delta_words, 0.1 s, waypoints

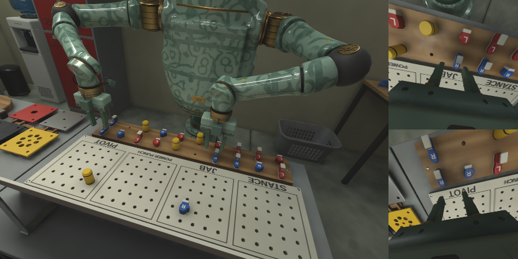R -319 414 584, 1 100 -1, 97 -1 -26, 42. L 106 428 512, -1 100 -1, 97 0 -26, 42. Base. Camera 1326, 5 58 82, 100 -8 0

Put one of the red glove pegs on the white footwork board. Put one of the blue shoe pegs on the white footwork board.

R left 11 down 22 away 56 tipaway 1 L right 26 down 18 away 58 tipaway 0 B500500500
